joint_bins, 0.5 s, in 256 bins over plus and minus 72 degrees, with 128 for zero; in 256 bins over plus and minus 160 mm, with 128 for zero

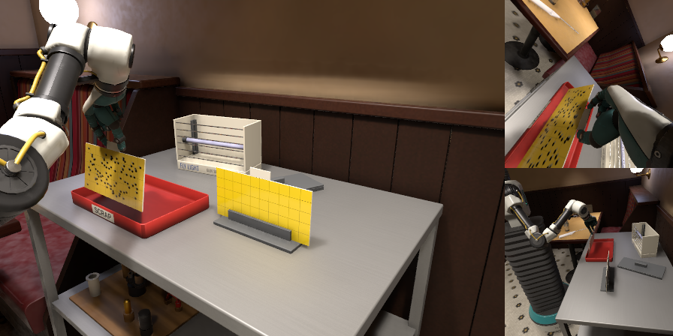R joints 17 31 113 56 -90 -48, 482 -281 172, 24 -11 -97, 45 89 1, 30, tips 15 15 124, 15 77 126, 6 44 68, -10 41 61, -22 40 56. Torso joints 451. Base. Camera -201 -737 367, 93 19 -32, 20 -98 -2

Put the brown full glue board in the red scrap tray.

133 121 104 122 136 109 40 128 128 128 128 128 128 128 128 128 128 128 128 128 128 128 128 128 128 128
